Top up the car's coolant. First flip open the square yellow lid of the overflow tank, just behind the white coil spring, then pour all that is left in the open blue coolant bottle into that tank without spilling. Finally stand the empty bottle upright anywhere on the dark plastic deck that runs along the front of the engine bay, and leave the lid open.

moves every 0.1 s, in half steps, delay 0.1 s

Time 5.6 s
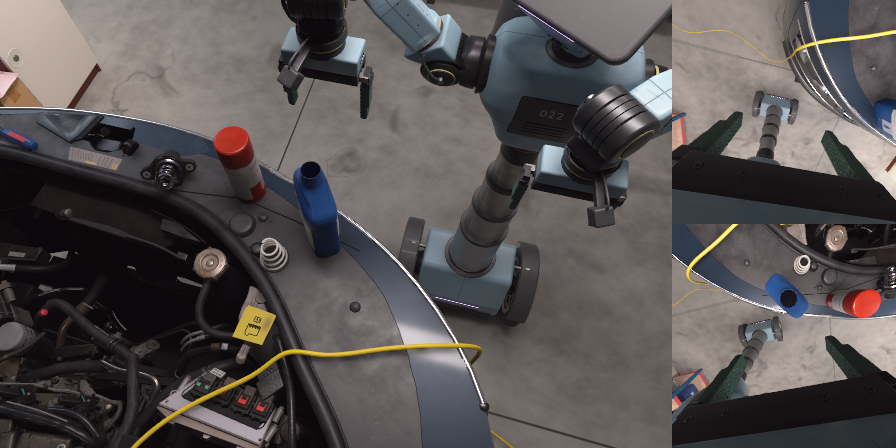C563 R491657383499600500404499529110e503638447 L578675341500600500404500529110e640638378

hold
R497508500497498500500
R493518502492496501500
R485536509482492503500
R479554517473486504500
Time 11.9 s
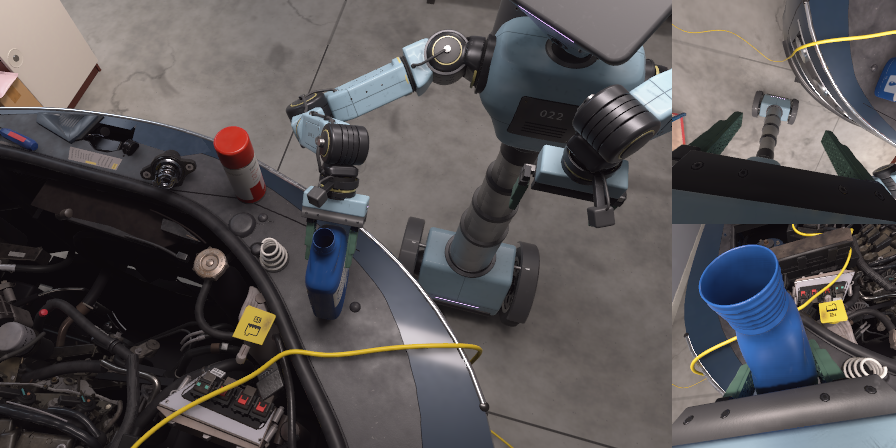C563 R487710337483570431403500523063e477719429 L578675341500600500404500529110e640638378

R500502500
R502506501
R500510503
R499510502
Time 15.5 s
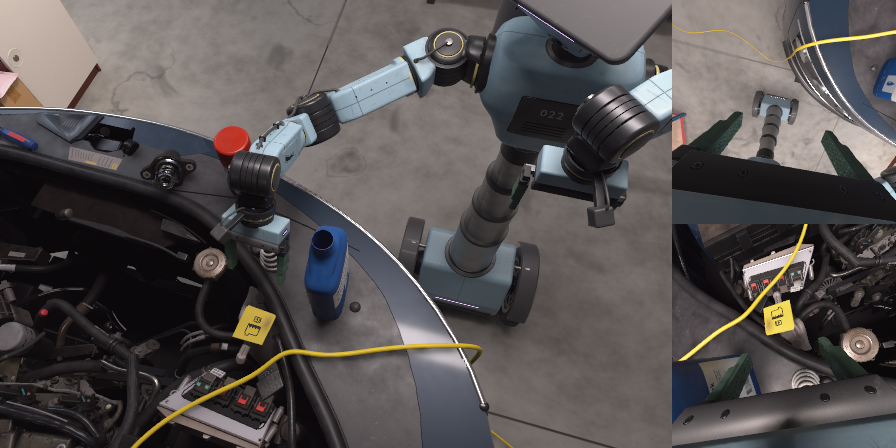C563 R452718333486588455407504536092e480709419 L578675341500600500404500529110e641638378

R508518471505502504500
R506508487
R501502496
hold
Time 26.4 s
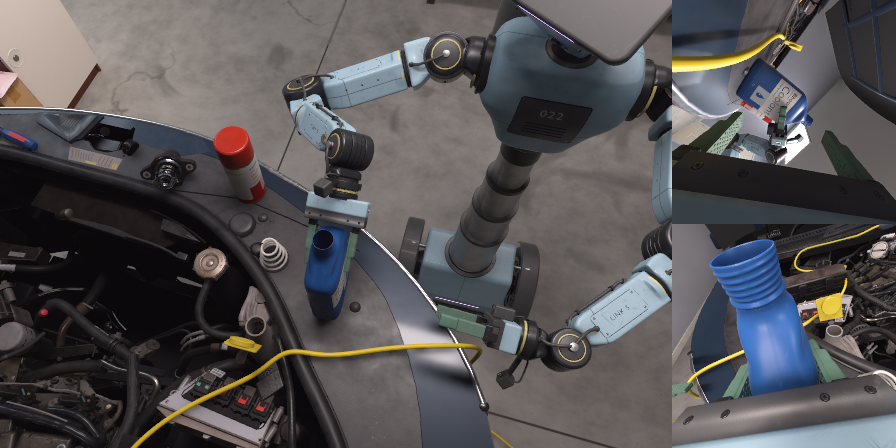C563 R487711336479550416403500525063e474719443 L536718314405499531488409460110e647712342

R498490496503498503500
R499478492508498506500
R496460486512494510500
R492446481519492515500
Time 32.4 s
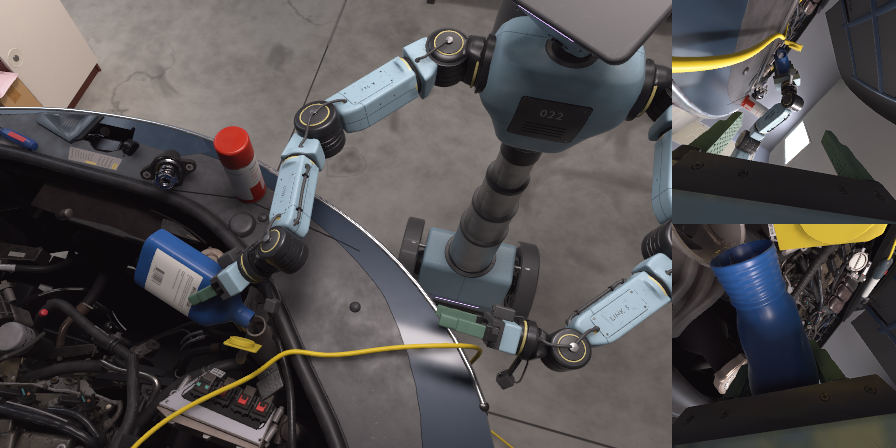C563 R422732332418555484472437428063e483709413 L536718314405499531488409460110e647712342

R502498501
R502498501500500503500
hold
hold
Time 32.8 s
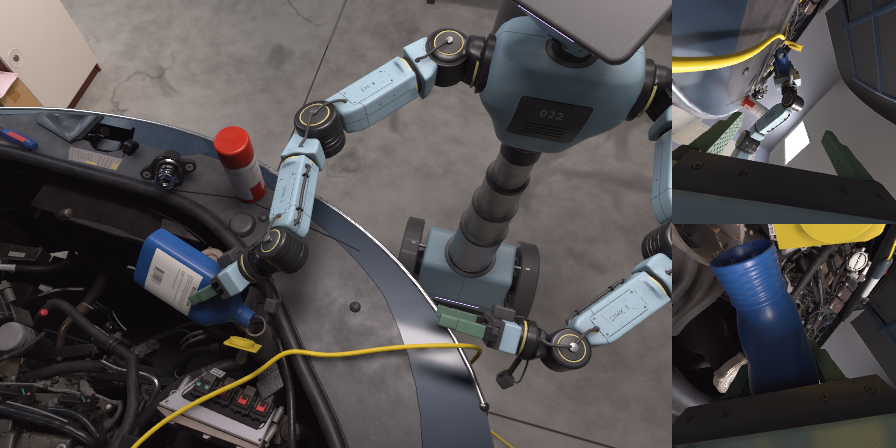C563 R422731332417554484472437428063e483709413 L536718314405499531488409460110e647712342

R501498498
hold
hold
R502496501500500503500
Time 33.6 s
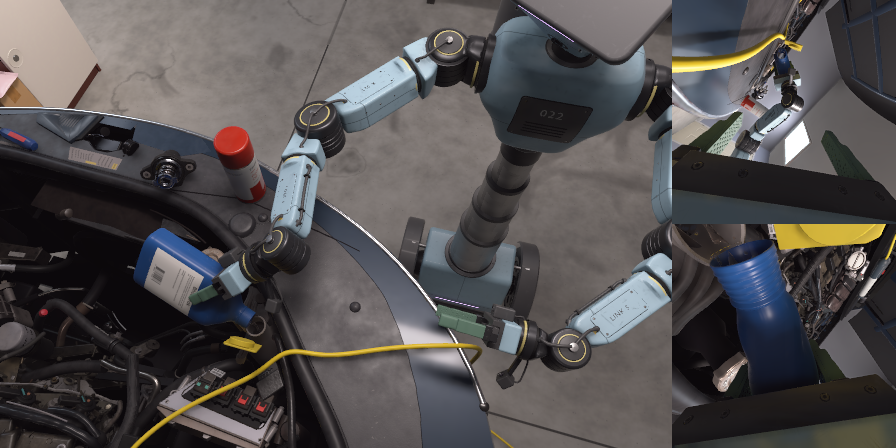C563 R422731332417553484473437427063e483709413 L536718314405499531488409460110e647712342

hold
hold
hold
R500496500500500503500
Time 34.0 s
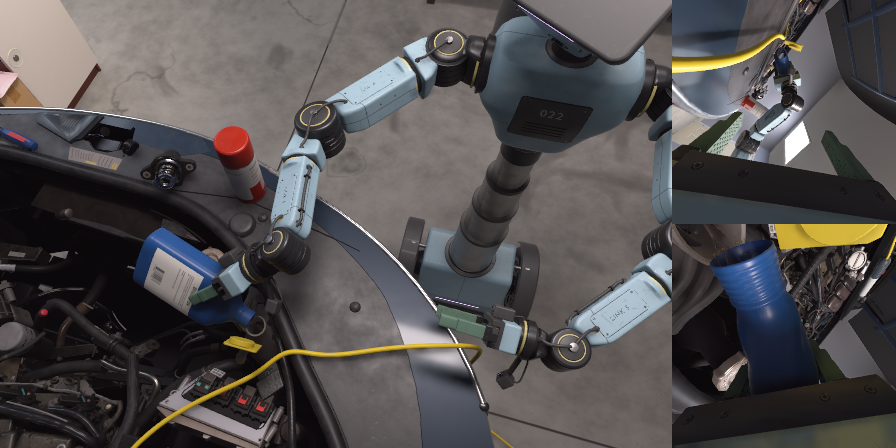C563 R422731332416553485473437427063e483709413 L536718314405499531488409460110e647712342

hold
hold
hold
R503498500502500501500
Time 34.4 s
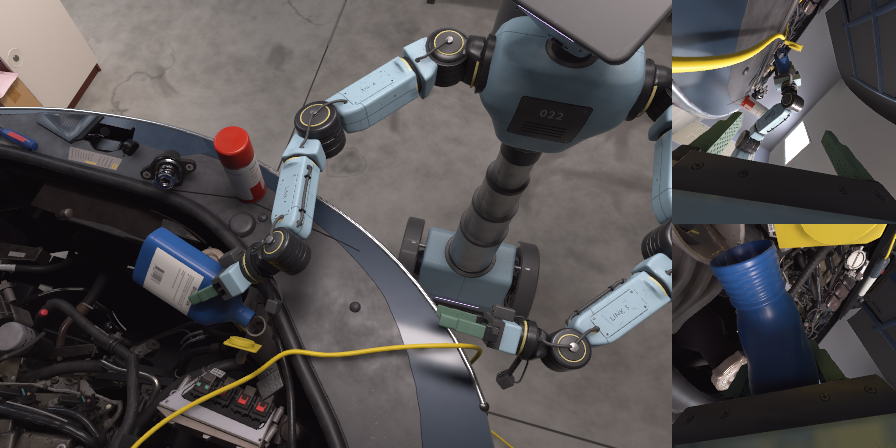C563 R422731332416552485474437427063e483709413 L536718314405499531488409460110e647712342

hold
R500496500
R500496500500500503500
hold
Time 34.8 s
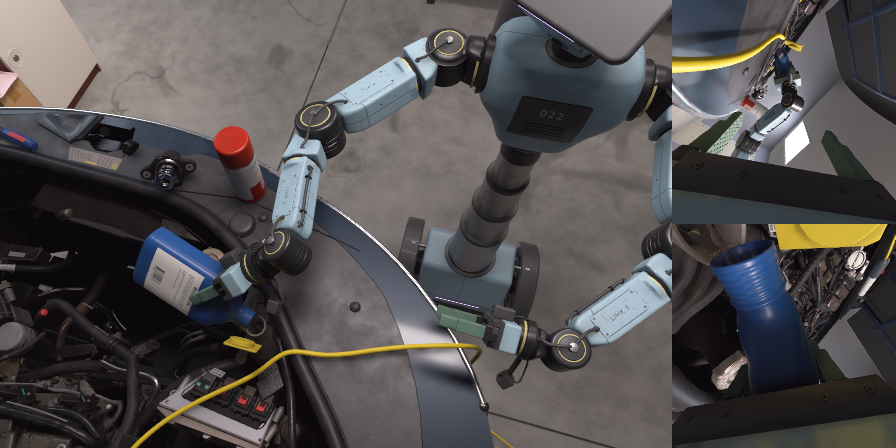C563 R422730332416552485474437426063e483709413 L536718314405499531488409460110e647712342

hold
hold
R500498500502500501500
hold
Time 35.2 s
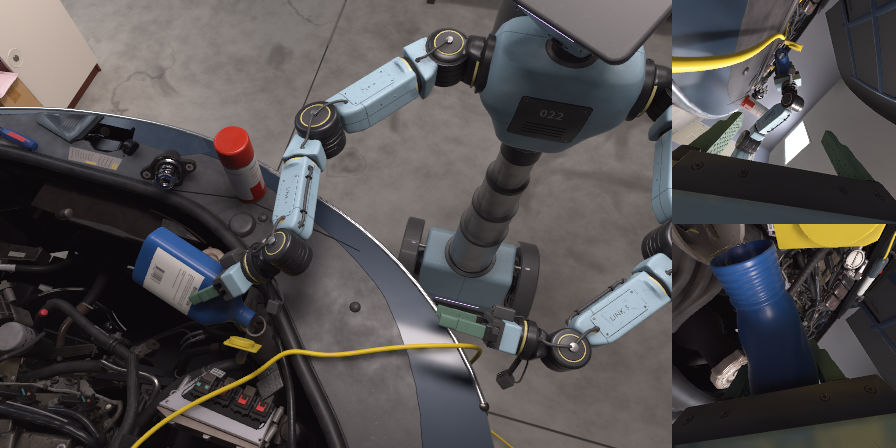C563 R423730332415551485475437426063e483709413 L536718314405499531488409460110e647712342

R502496501500500503500
hold
R500498500
R500498500502500501500
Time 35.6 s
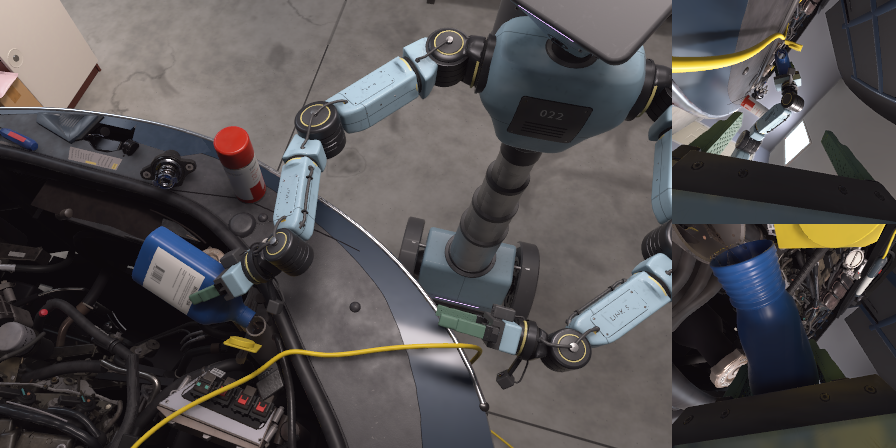C563 R423730332415550486476437426063e483709413 L536718314405499531488409460110e647712342

hold
R501498498500500503500
R501496498500500503500
hold
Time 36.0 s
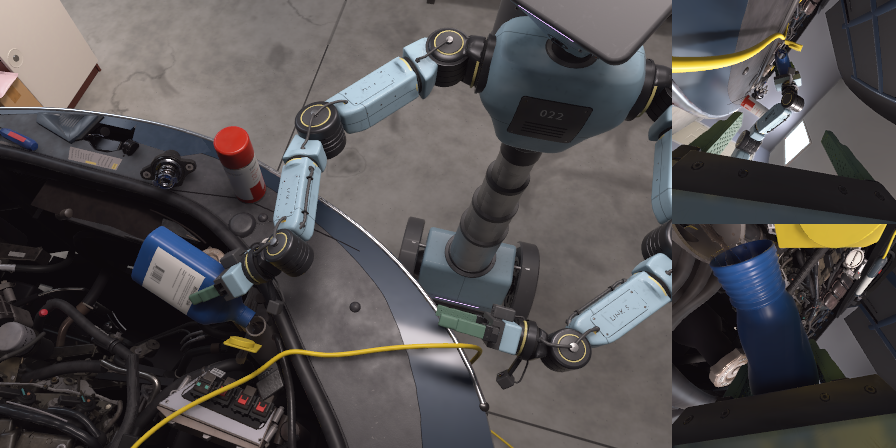C563 R423729332414549486476438426063e483709412 L536718314405499531488409460110e647712342

R502496501502500501500
hold
R500498500500500503500
R500498500500500503500
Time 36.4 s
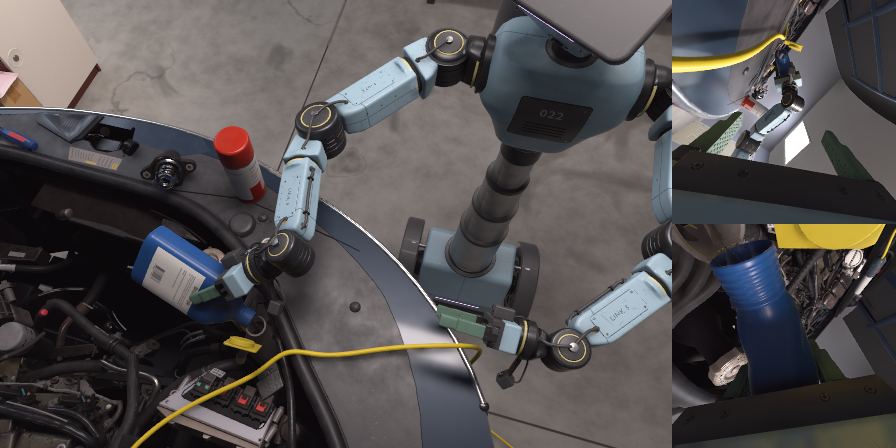C563 R423729332414549486477438425063e483709412 L536718314405499531488409460110e647712342

R501498498
R503496500502500501500
hold
R501498498500500503500
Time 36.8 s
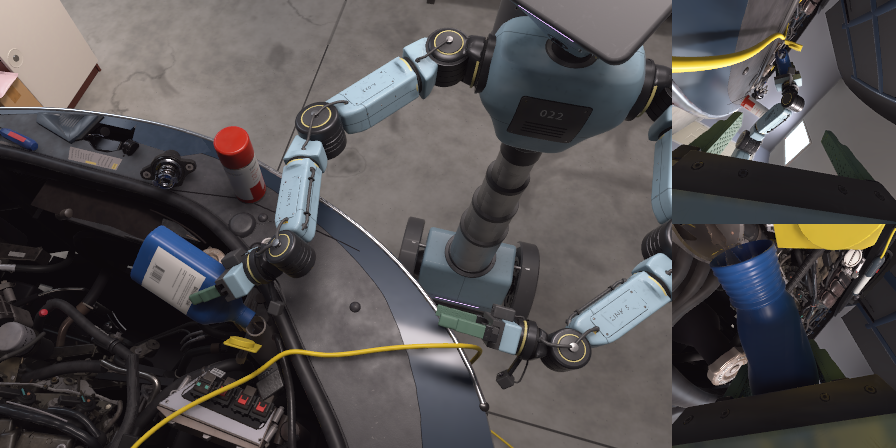C563 R423728332413548487478438424063e483709412 L536718314405499531488409460110e647712342

hold
R500500500
hold
hold
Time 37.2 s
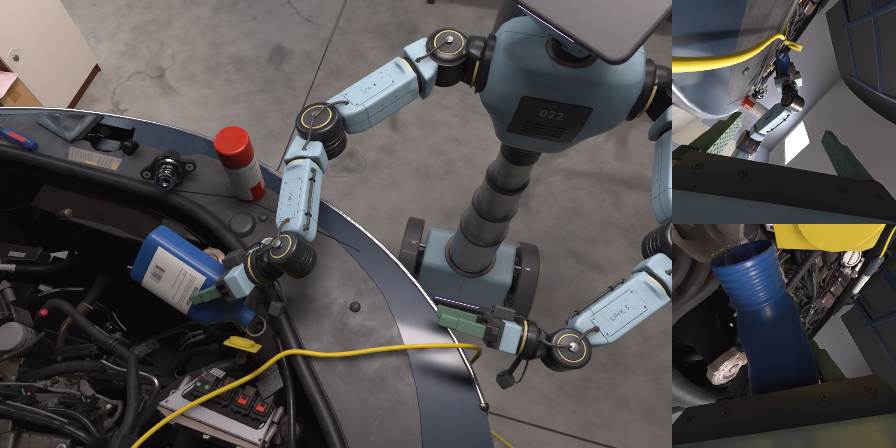C563 R423728331413547487478438424063e483709412 L536718314405499531488409460110e647712342

R500498500502500501500
hold
R503496500
R503496500500500503500
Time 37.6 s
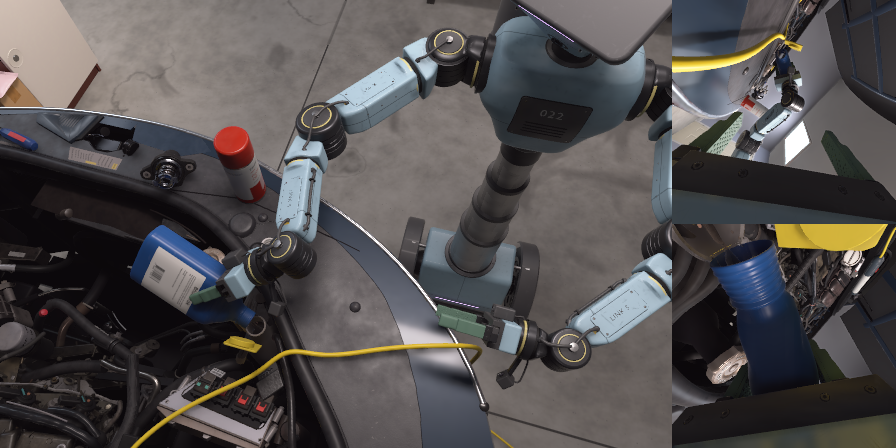C563 R423728331412546487478439424063e483709412 L536718314405499531488409460110e647712342

R501496498502500504500
R501496498
R501496498502500501500
R503496500500500503500
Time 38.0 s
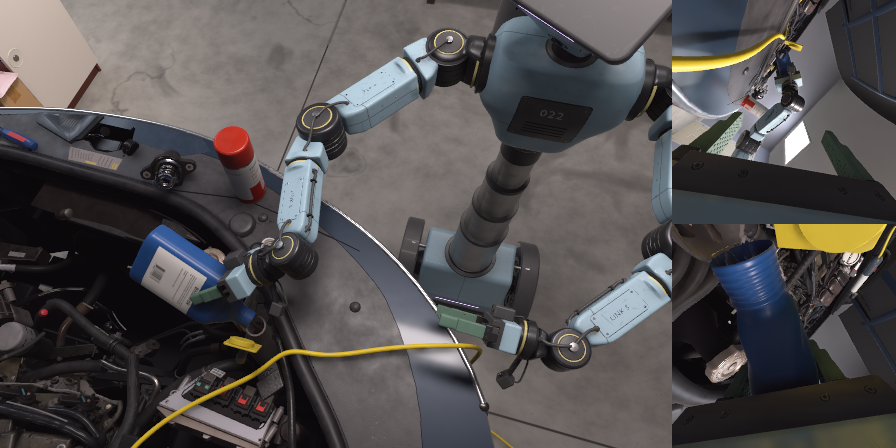C563 R423728331412545488480439423063e484709411 L536718314405499531488409460110e647712342

R503498500502500504500
R502498501
R500496500502500504500
R500494500502500504500
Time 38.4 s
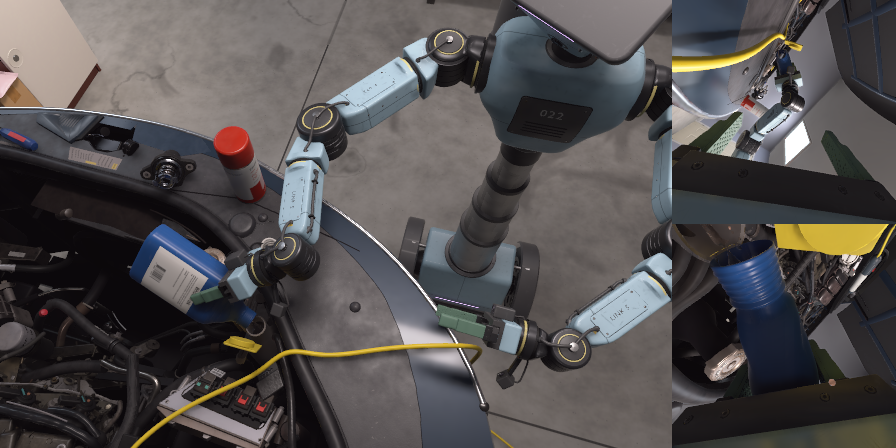C563 R424727331411544488481439423063e484709411 L536718314405499531488409460110e647712342

R501496498502500504500
R503496500502500504500
R503496500502500504500
R503494500502500504500
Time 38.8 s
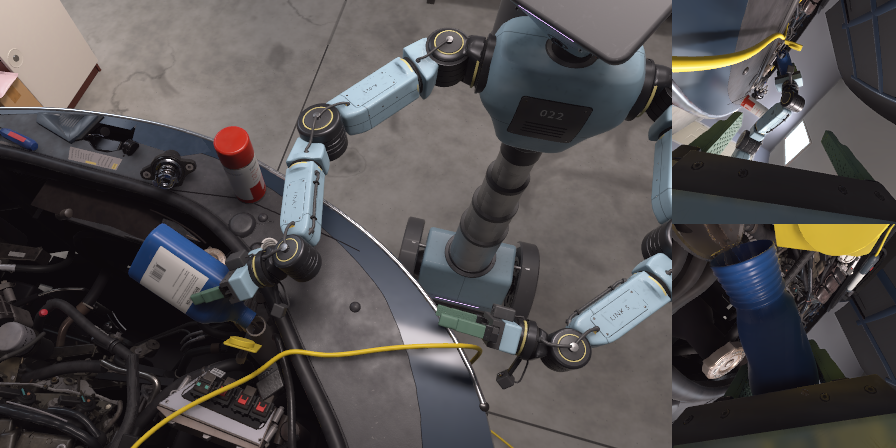C563 R424726331410541489483440422063e484709411 L536718314405499531488409460110e647712342

R503494497502500504500
R503494497503500505500
R503494500503500505500
R503494500503500505500
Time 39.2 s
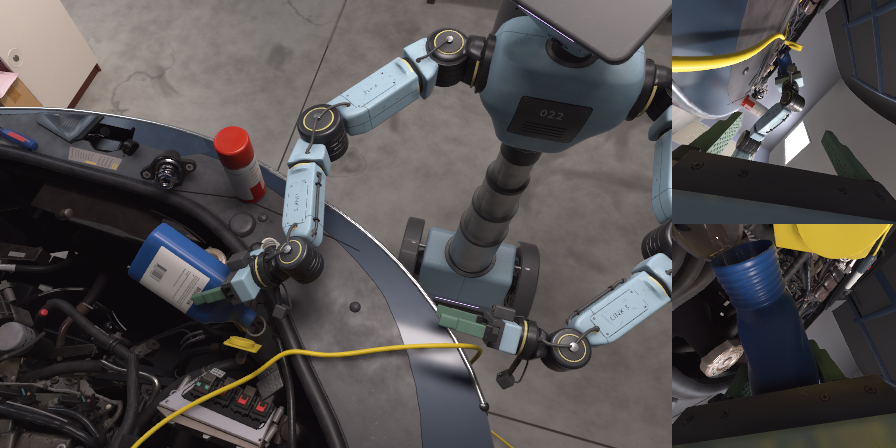C563 R424725331408538490484441421063e484709410 L536718314405499531488409460110e647712342

R504494498503500505500
R505492497504500508500
R505492497504500508500
R505492497504500508500
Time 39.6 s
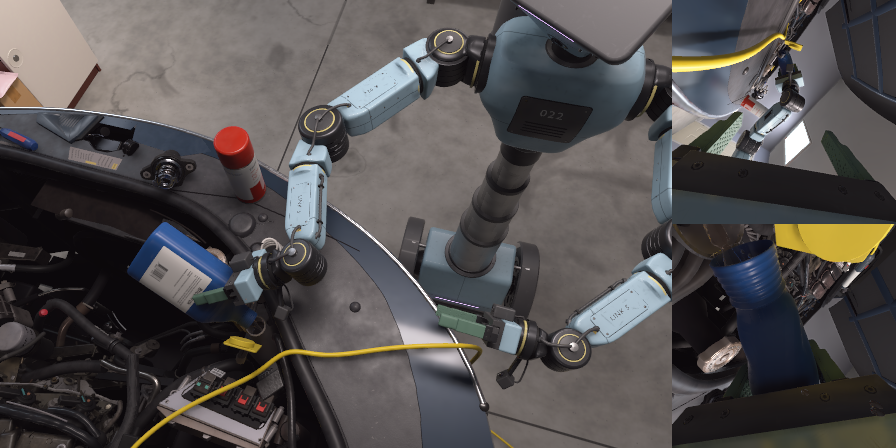C563 R425724330407534491487443419063e485709410 L536718314405499531488409460110e647712342

R505490497505500509500
R508490496505500509500
R508490496505500509500
R507490495507500511500
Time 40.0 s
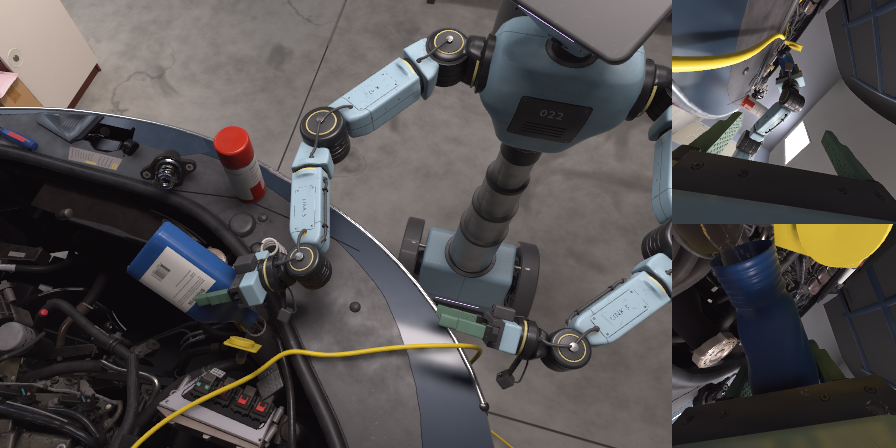C563 R426722330405529492491445417063e486709408 L536718314405499531488409460110e647712342

R505490497507502511500
R508490496507502511500
R509492495507500511500
R508492496507500511500
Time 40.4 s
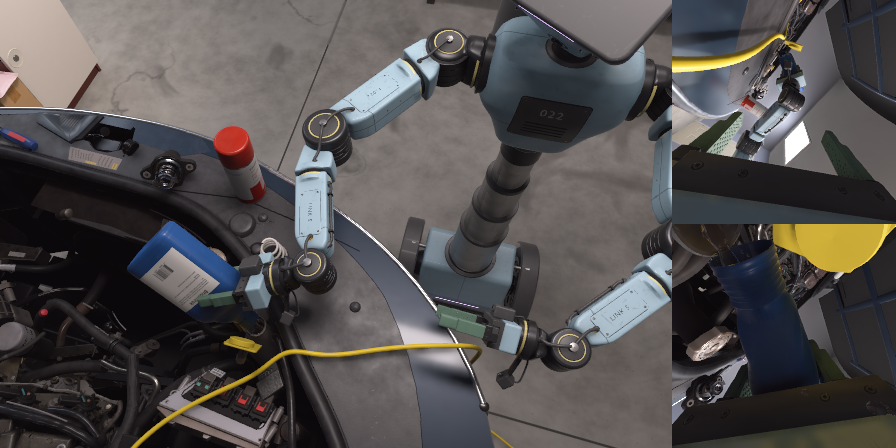C563 R428720329403522494494448415063e487709406 L536718314405499531488409460110e647712342

R507492498507500511500
R507490495505500509500
R507492495505500509500
R505494497505500509500
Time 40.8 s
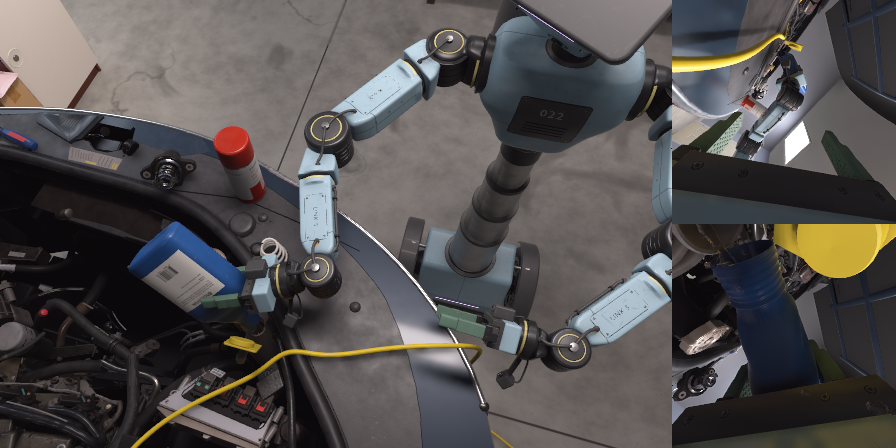C563 R430718327401514494498452412063e488709405 L536718314405499531488409460110e647712342

R504498498
hold
hold
hold
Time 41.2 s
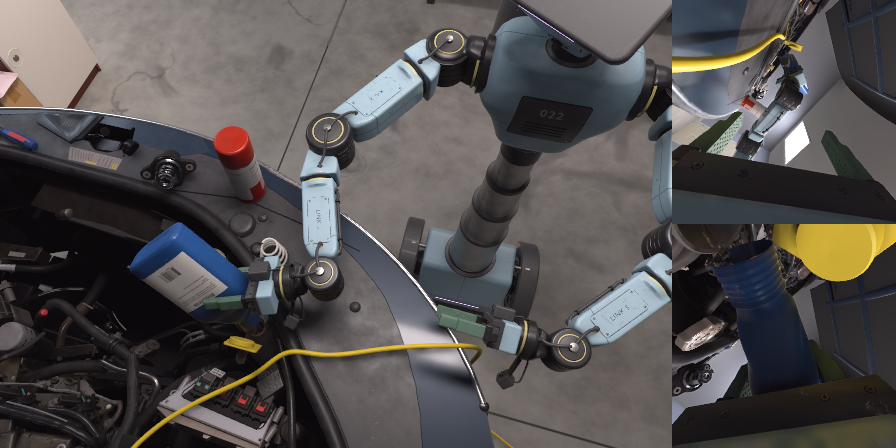C563 R430718327401511495500454411063e488709405 L536718314405499531488409460110e647712342

hold
hold
hold
hold
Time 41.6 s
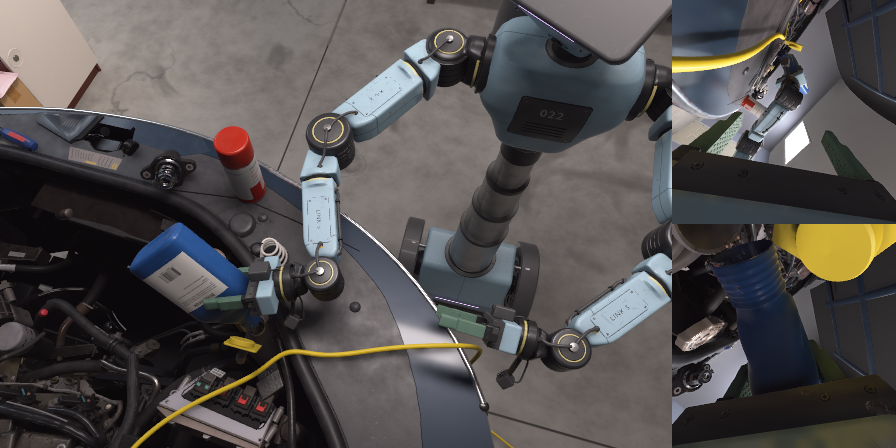C563 R430718327401511494500454411063e488709405 L536718314405499531488409460110e647712342

hold
hold
hold
hold
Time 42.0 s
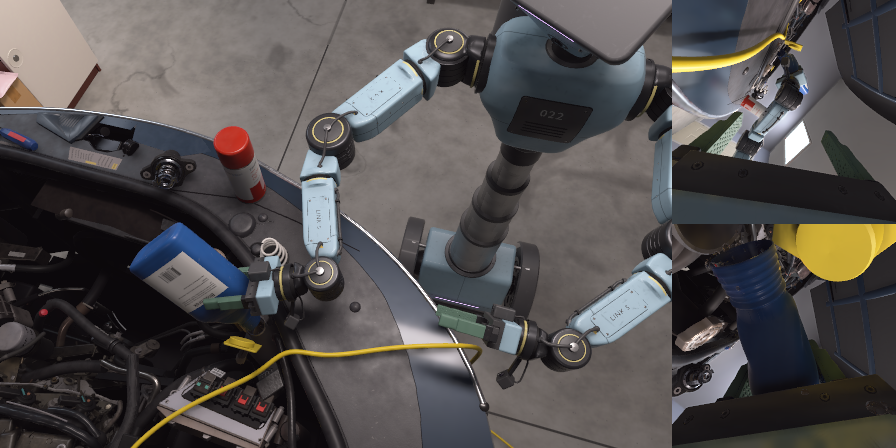C563 R430718327401511494500454411063e488709405 L536718314405499531488409460110e647712342

hold
hold
hold
hold
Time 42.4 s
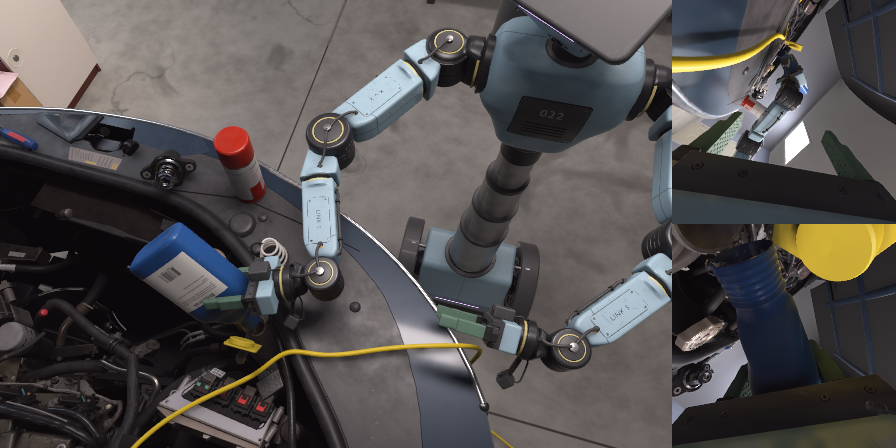C563 R430718327401511494500454411063e488709405 L536718314405499531488409460110e647712342

R503490503495500493500
R507482503490500484500
R516468505481500472500e490468510
R526460506474500462500
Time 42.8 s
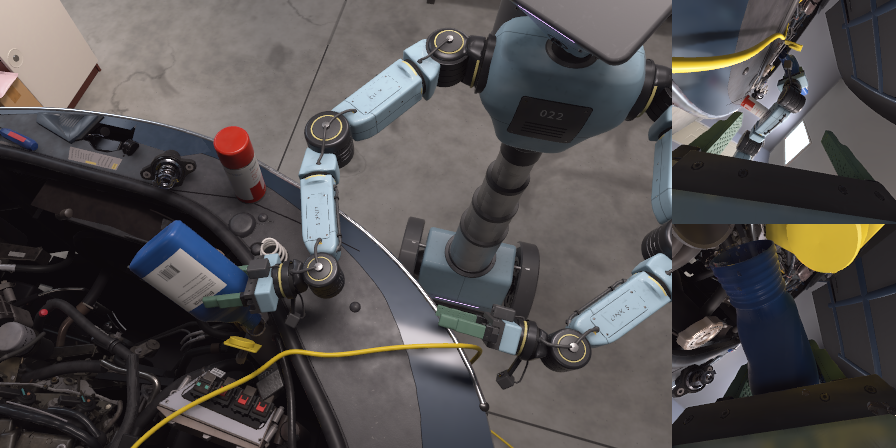C563 R431715328402518494496450414063e487706406 L536718314405499531488409460110e647712342

R533454504471500456500
R540456501469500455500
R545456498469498455500
R549456496471498453500
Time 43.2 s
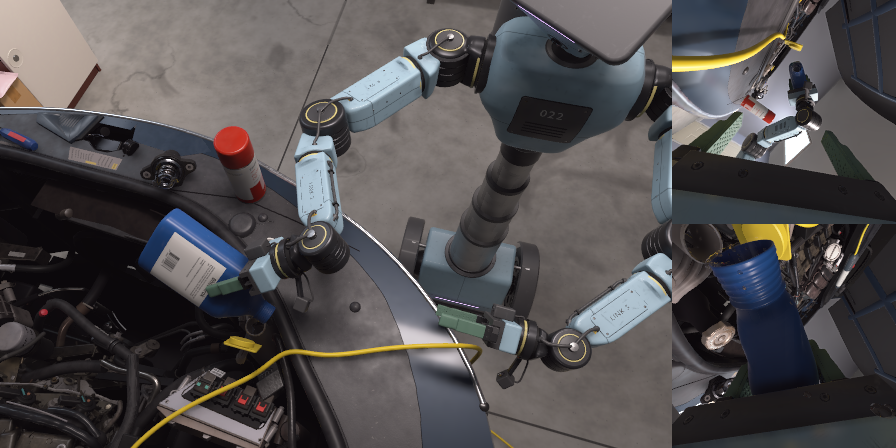C563 R438707328411543488480437425063e486701407 L536718314405499531488409460110e647712342

R553458494471498453500
R556462491469498455500
R559466491469500455500
R557470492471500453500
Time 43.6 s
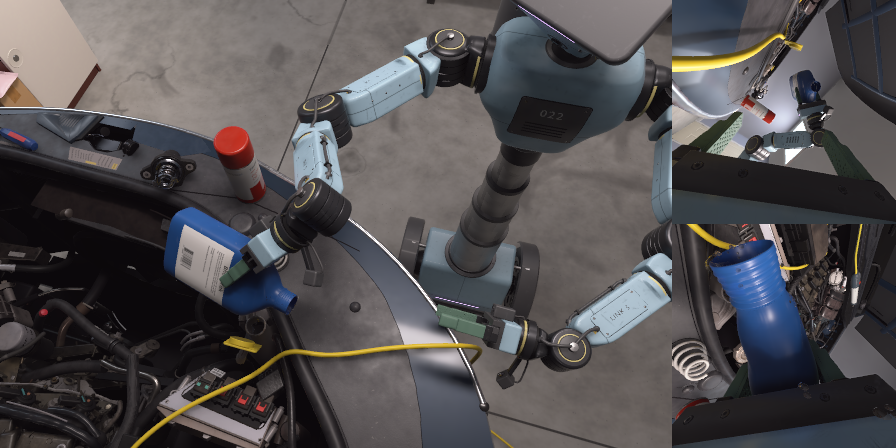C563 R449698327430567474458432439063e486696407 L536718314405499531488409460110e647712342

R559472491469498452500
R557476492469498452500
R559482494471500453500
R556488494471500453500
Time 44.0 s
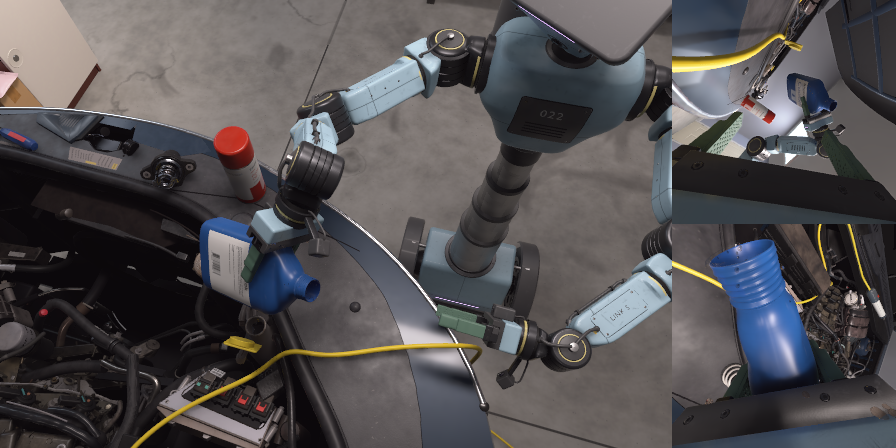C563 R462692325457579456436439454063e486695407 L536718314405499531488409460110e647712342

R554494497469500452500e485526519
R548502500471500453500e482536526
R544512502469500452500 Le498494499
R539522506471500453500
